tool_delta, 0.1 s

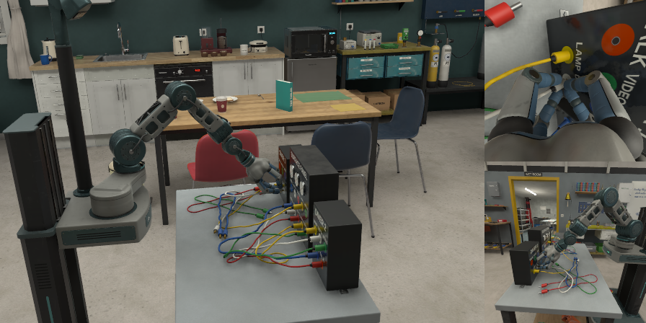R 121 786 1813, 69 72 6, 57 -49 -65, 12, tips 0 -22 156, 9 0 151, 0 10 151, -20 0 156. Base. Camera 862, -1 35 94, 100 3 0

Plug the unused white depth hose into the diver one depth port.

R501501501500500500488t501524485i477500483m500476483r534496476 B500500500
